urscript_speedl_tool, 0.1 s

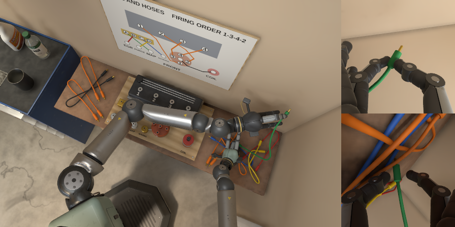R 348 1272 209, 53 59 62, -21 -61 76, 25, tips 0 -22 144, 23 102 130, 0 21 147, -23 100 132. L 412 861 253, 97 -17 14, -14 -97 -19, 3, tips 0 2 139, 23 -78 145, 0 -19 149, -23 -78 145. Base. Camera 1309, 0 96 29, 100 0 0

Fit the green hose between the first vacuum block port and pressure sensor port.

speedl(in_tool([0.000, 0.000, 0.000, 0.00, 0.00, 0.00]), a=5) # right
rq_move(201) # right
set_thumb([0.000, 0.000, 0.000]) # right
set_index([0.000, 0.000, 0.000]) # right
set_middle([0.000, 0.000, 0.000]) # right
set_ring([0.000, 0.000, 0.000]) # right
speedl(in_tool([0.000, 0.000, 0.000, 0.00, 0.00, 0.00]), a=5) # left
rq_move(255) # left
set_thumb([0.000, 0.000, 0.000]) # left
set_index([0.000, 0.000, 0.000]) # left
set_middle([0.000, 0.000, 0.000]) # left
set_ring([0.000, 0.000, 0.000]) # left
set_base([0.000, 0.000, 0.00])
